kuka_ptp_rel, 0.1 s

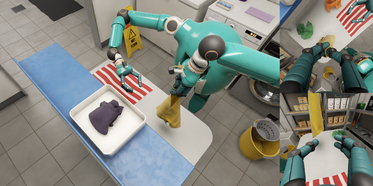R joints 52 83 -45 111 164 -37 3, 463 -143 1046, 20 96 -22, 98 -20 1, 40, tips 0 -29 145, 12 28 146, -12 29 147. L joints 142 60 -89 89 -54 88 -76, 463 79 1241, 16 -19 -97, -72 -69 1, 0, tips 0 2 144, 12 1 146, -12 -3 147. Torso joints 459. Base. Camera 845 239 1809, -41 -37 -83, -70 72 2

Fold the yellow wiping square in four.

R: GRIP(40.2)
L: PTP_REL {A1 -0.15, A2 -0.06, A3 0.36, A4 0.14, A5 -0.43, A6 0.30, A7 -1.88}
